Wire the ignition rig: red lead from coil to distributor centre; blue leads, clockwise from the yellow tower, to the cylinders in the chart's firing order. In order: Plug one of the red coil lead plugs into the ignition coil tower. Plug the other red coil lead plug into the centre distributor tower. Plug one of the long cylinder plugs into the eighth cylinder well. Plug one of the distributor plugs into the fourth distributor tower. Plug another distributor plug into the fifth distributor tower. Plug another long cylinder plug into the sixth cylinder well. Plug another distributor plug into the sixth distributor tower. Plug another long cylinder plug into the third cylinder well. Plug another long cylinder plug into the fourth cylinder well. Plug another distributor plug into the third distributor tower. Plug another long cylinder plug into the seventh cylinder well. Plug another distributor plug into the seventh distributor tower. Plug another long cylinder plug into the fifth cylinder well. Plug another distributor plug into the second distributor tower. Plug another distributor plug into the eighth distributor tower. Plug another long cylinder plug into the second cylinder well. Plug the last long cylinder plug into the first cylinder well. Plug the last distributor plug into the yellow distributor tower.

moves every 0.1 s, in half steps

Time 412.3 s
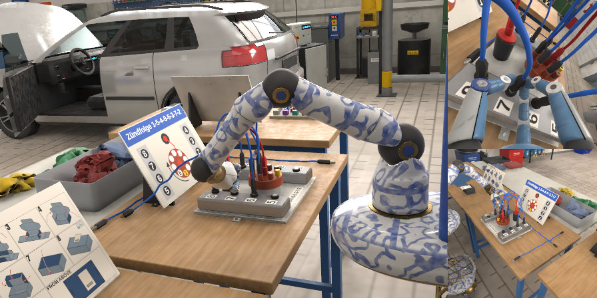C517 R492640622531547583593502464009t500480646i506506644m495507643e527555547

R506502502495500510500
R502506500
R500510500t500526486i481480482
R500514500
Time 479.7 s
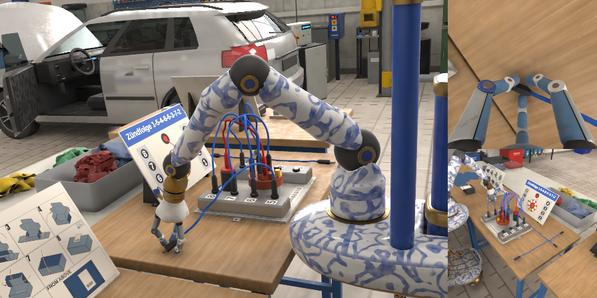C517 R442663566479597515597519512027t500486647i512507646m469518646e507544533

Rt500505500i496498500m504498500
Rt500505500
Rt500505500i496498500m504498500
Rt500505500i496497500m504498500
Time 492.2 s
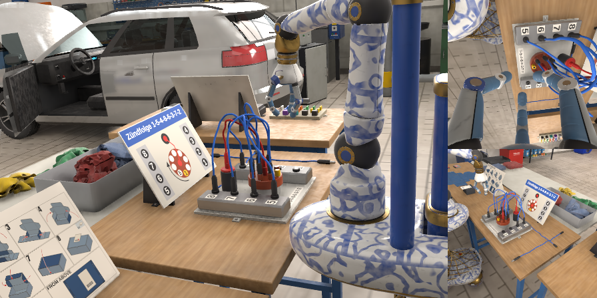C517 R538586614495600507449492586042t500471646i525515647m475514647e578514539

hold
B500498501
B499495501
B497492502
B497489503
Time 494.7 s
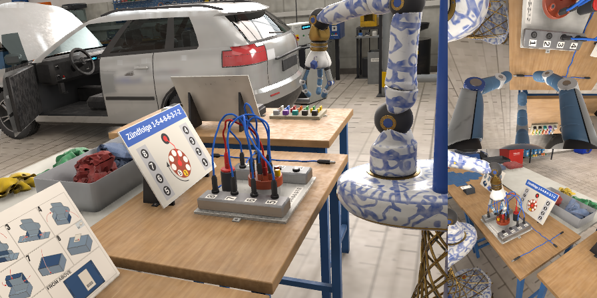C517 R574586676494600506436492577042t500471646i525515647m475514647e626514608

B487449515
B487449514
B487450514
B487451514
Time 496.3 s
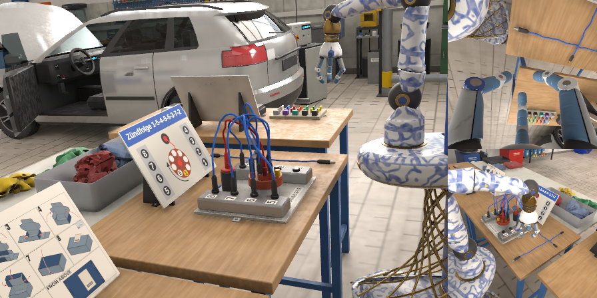C517 R598586735494600505426492567042t500471646i525515647m475514647e659514675

B495479506
B495482505
B496485504
B497489503
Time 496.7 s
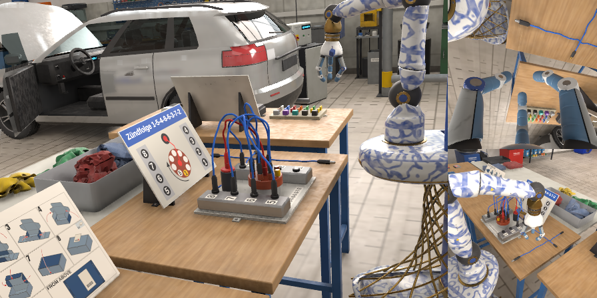C517 R600586742493600505425492565042t500471646i525515647m475514647e662514683

B498492502
B499496502
hold
hold
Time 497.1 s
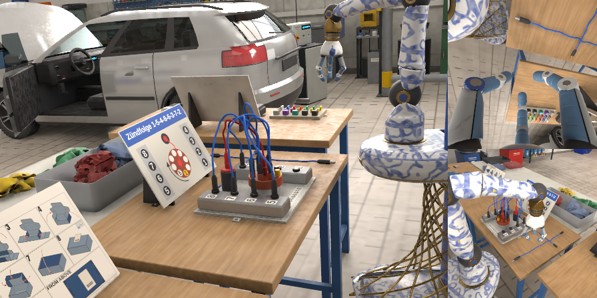C517 R600586744493600505424492565042t500471646i525515647m475514647e662514685

hold
hold
R484508505
R461518510
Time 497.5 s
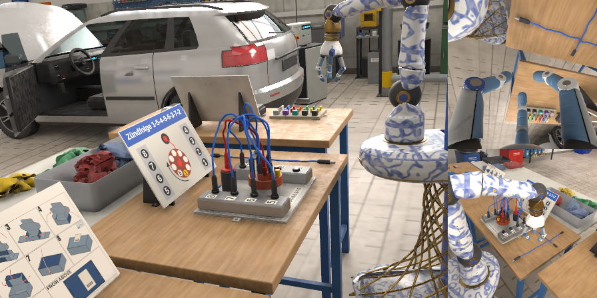C517 R599587744493600505424492565042t500471646i525515647m475514647e661514686

R431532520500496500500
R406544527500494500500
R394554530500492500500
R388558530502490502500
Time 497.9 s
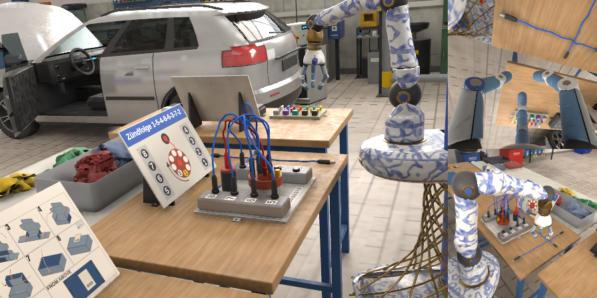C517 R581596749494600503422493562042t500471646i525515647m475514647e643515694

R388560530502488502500
R390560532500488502500
R390562532500488504500
R390566530502488504500
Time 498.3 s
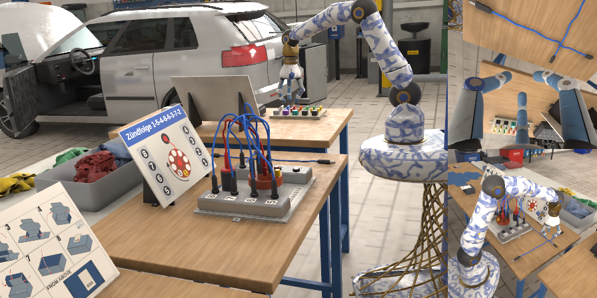C517 R560607755494600503417494556042t500471646i525515647m475514647e620524704

R392568530502488502500
R394572530502488502500
R400580529502488504500
R408586527502490504500
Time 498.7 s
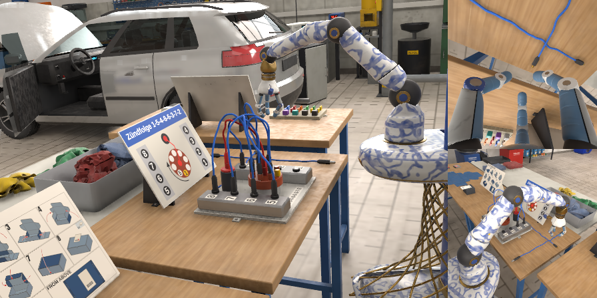C517 R537622762494600502413494549042t500471646i525515647m475514647e600540714

R419596524502490504500
R431604520500492504500
R449602513500494502500
R469594508
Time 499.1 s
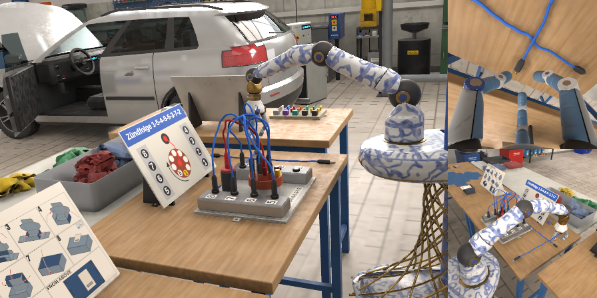C517 R519646767494600501410494543042t500471646i525515647m475514647e587561721

R484570505
R494544504502500504500
R500520500
hold
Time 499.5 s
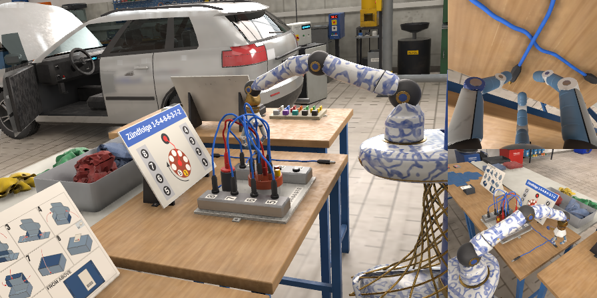C517 R517657768493600502410493542042t500471646i525515647m475514647e585568723

hold
R500500500
Rt500493500i491495500m509495500
R500500500i493496501m507496501
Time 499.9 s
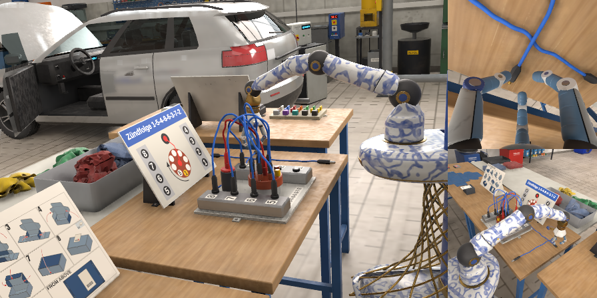C517 R517657768492600502410492542040t500468647i522513647m478513647e585568723

Ri493496501m507496501
Ri491495499m509495499
Rm507496499
hold
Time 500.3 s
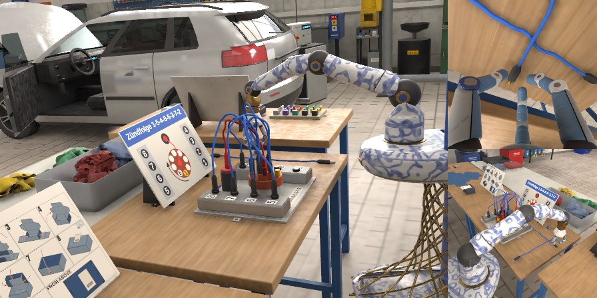C517 R517657768492600502410492542029t500464646i513508647m487507647e585568723

hold
hold
Rm501500500
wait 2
R500502502
R500506504
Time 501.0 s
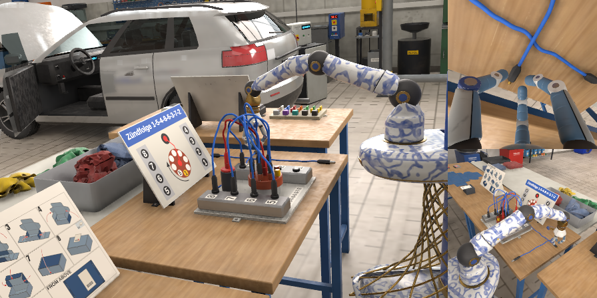C517 R517657768492600502410492542026t500464646i512507646m488507646e585568723

R502508504500498500500
R500508502
R500510500
R498512500
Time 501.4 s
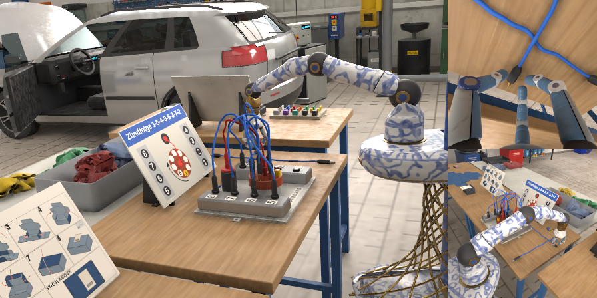C517 R517660768492600502409492541026t500464646i512507646m488507646e585569723

R500512500
R500510500
R500510500
R498510500
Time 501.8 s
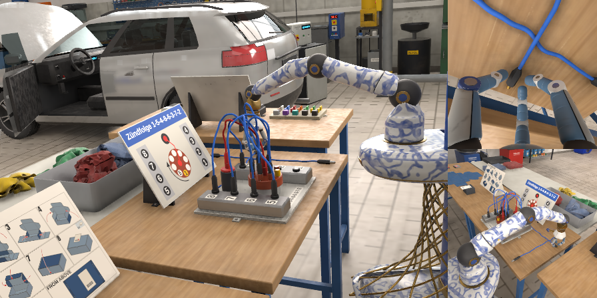C517 R517662768492600502409492541026t500464646i512507646m488507646e584571724

R498512500
R500512500
R500510500
R500510500
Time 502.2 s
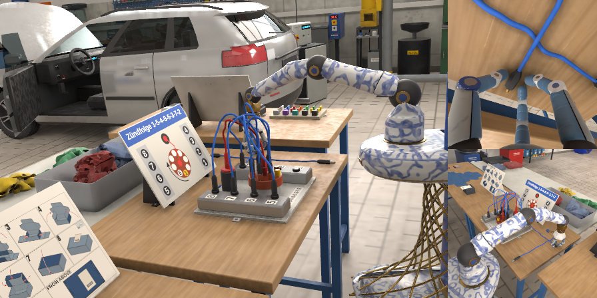C517 R517664769492600502409492541026t500464646i512507646m488507646e584572724

R500500500
Rt500500501
hold
hold
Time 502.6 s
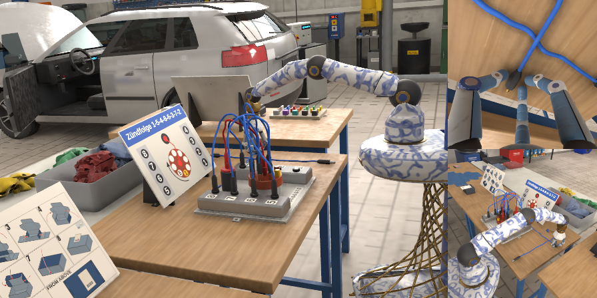C517 R517664769492600502409492541026t500465647i512507646m488507646e584572724

R500500500t500501500
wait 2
R500508500t500500499
R500514500
R498514500
Rt500498500
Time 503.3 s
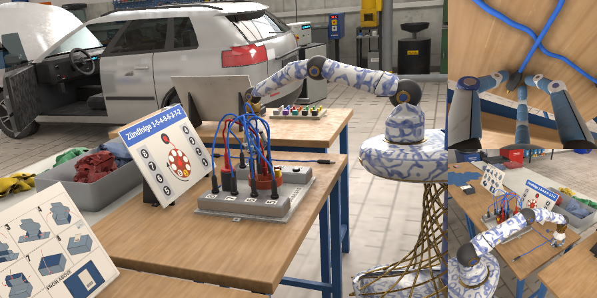C517 R517664768493600502409493541025t500466645i512507646m488507646e583573724

R498512502t500497502
Rt500497503
Rt500498502i499499500m502499500
Rt500502501i497498500m504498500
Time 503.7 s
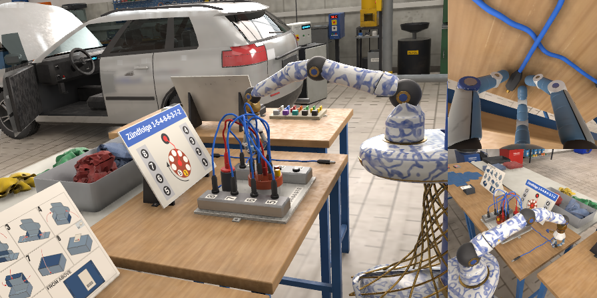C517 R517664768493600501409493541025t500466646i512507646m489507646e583573724

Rt500503501
Ri496498500m504497500
Ri496498500m504497500
Rt500503501i496498500m504497500
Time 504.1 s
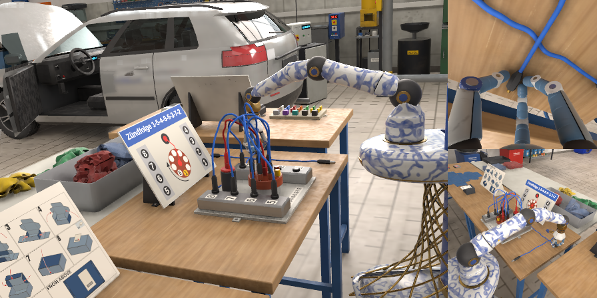C517 R517664768494600501409494542018t500467646i508505646m493504647e583573724

Rt500504501i496498500m504498500
Ri496498500
Rt500504500
Rt500505500
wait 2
